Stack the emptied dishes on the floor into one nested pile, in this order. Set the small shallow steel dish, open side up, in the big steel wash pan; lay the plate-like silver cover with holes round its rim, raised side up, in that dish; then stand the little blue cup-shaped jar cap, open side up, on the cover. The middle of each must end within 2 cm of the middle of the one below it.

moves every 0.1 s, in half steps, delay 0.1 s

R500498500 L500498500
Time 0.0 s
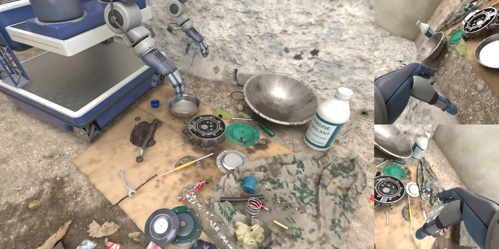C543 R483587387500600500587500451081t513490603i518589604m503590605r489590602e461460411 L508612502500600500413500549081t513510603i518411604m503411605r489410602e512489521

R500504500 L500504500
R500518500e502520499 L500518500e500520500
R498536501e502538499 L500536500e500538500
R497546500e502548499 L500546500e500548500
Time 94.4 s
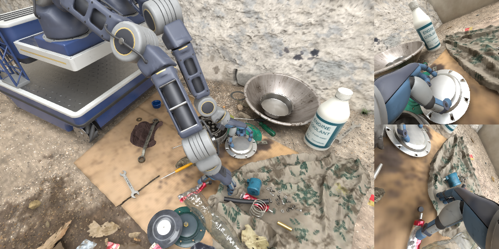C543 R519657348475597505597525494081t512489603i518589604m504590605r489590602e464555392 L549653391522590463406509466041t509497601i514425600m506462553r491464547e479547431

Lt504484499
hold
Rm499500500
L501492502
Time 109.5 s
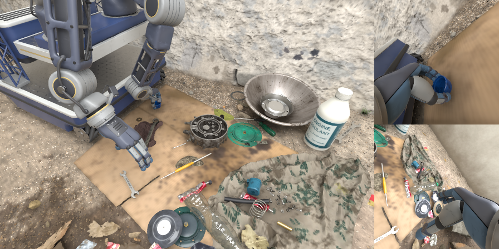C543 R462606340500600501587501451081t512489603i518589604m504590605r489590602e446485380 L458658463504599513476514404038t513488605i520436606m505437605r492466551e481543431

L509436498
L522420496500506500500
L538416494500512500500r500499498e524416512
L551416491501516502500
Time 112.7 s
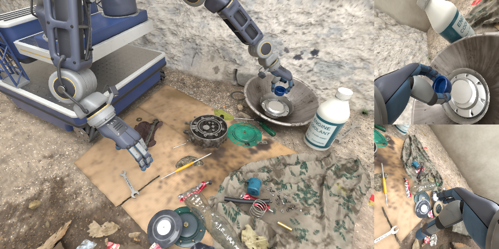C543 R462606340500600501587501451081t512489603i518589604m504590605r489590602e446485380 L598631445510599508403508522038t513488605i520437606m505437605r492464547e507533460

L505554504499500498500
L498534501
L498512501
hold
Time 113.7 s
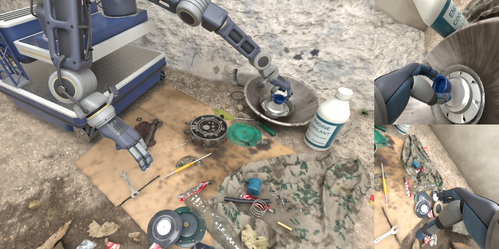C543 R462606340500600501587501451081t512489603i518589604m504590605r489590602e446485380 L600641445510599507403509522038t513488605i520437606m505437605r492464547e504550461

hold
hold
L497512502
L496524505
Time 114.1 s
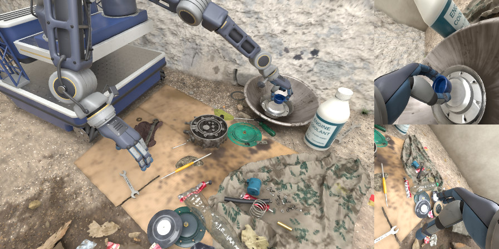C543 R462606340500600501587501451081t512489603i518589604m504590605r489590602e446485380 L600640445510599507403509522038t513488605i520437606m505437605r492464547e504550461

L498526507
L498520504
L498514501
L498510501
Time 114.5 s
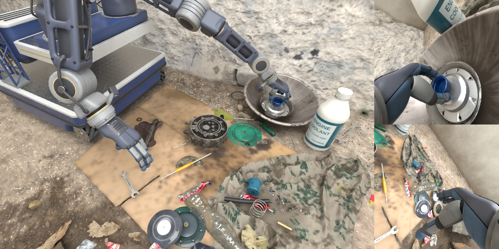C543 R462606340500600501587501451081t512489603i518589604m504590605r489590602e446485380 L599646446510599507403508522038t513488605i520437606m505437605r492464547e503556464

L498506501
L498504501
hold
hold
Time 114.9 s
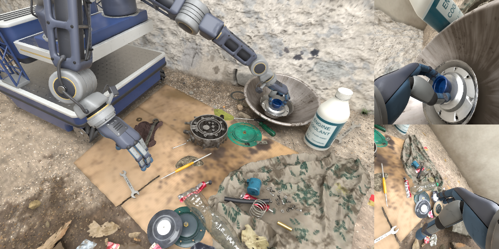C543 R462606340500600501587501451081t512489603i518589604m504590605r489590602e446485380 L599648446510599507403509522038t513488605i520437606m505437605r492464547e503559465

hold
Lt500494499i500503499m500503499
Lt500501500i500501500m500501500
Lt500502500i500498500m500498500
Lt500504500i500496500m500496500
Lt500509500i500488500m500488500r500501502
Lt500513500i500484500m500484500r500501504
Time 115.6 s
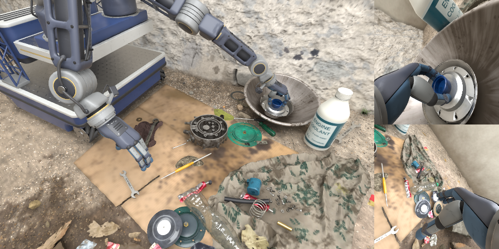C543 R462606340500600501587501451081t512489603i518589604m504590605r489590602e446485380 L599648446510599507403508522045t513491604i520433606m505434605r492464547e503560465

Lt500510500r500501504
Lr500501505
Li500499500r500501505
hold
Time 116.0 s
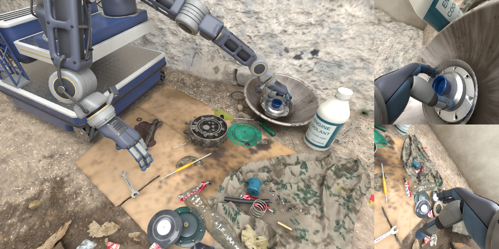C543 R462606340500600501587501451081t512489603i518589604m504590605r489590602e446485380 L599648446510599507403509522071t513502605i520419606m505419605r492466552e503560465

hold
L500496500r500500501
hold
L500496500
hold
L500496500
L500484500
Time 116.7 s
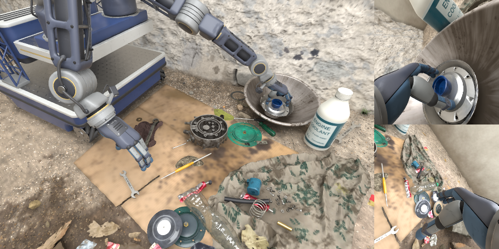C543 R462606340500600501587501451081t512489603i518589604m504590605r489590602e446485380 L599648446510599507403509522071t513503604i520419606m505419605r492466555e503559465

L500468497
L499458496
L495456496
L490446500
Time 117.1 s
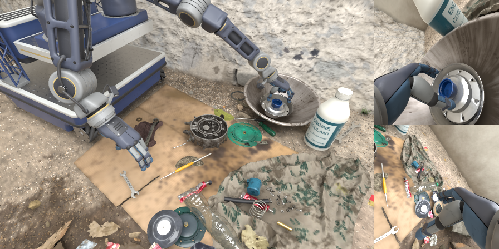C543 R462606340500600501587501451081t512489603i518589604m504590605r489590602e446485380 L599641445511599507403509522071t513503604i520419606m505419605r492466555e504552462

L483432500
L473420500
L462410499
L446412501e511370542
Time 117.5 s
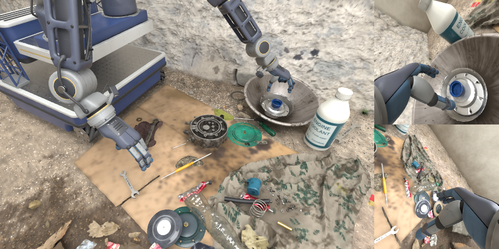C543 R462606340500600501587501451081t512489603i518589604m504590605r489590602e446485380 L595627445511599507403509522071t513503605i520419606m505419605r492466555e509529463

L428424504498500504500e504380552
L414442505496502505500e498398554
L405454507495502504500
L400462507495502504500
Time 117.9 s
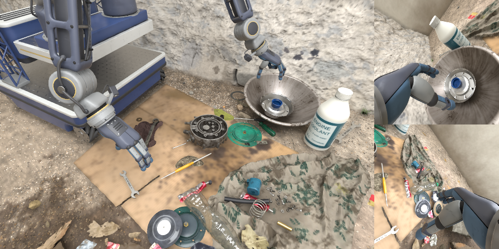C543 R462606340500600501587501451081t512489603i518589604m504590605r489590602e446485380 L580612446510599505403508523071t513503605i520419606m505419605r492466555e510503474

L400466507495502504500
L399468506494502505500
L400466507
L400466507496502505500
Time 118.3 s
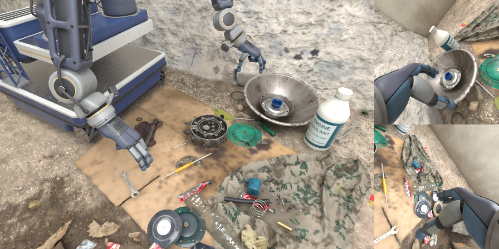C543 R462606340500600501587501451081t512489603i518589604m504590605r489590602e446485380 L558604447508600501403507524071t513503605i520419606m505419605r492466555e507488482

L400466507496502505500e478452524
L423472508495500504500
L462486503
hold
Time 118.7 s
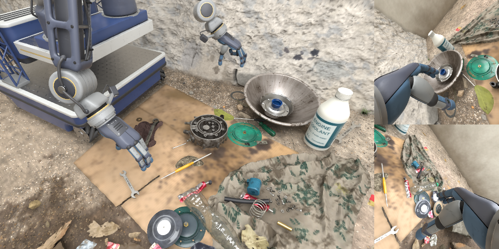C543 R462606340500600501587501451081t512489603i518589604m504590605r489590602e446485380 L540598448506600498403506524071t513503605i520419606m505419605r492466555e503479487

hold
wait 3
L500500500
hold
hold
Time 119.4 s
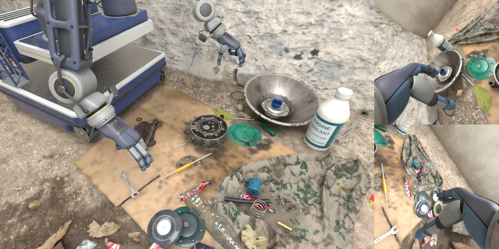C543 R462606340500600501587501451081t512489603i518589604m504590605r489590602e446485380 L540598448505600498403505524071t513503605i520419606m505419605r492466555e503478487

hold
hold
hold
hold
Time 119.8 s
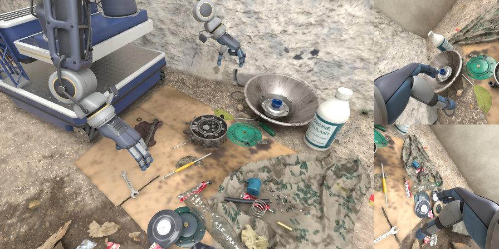C543 R462606340500600501587501451081t512489603i518589604m504590605r489590602e446485380 L540599448505600498403505524071t513503605i520419606m505419605r492466555e503478487

hold
hold
hold
hold
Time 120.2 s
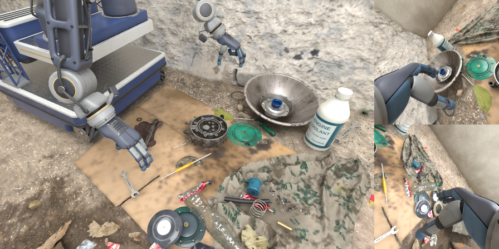C543 R462606340500600501587501451081t512489603i518589604m504590605r489590602e446485380 L540599448505600498403505524071t513503605i520419606m505419605r492466555e503478487

done
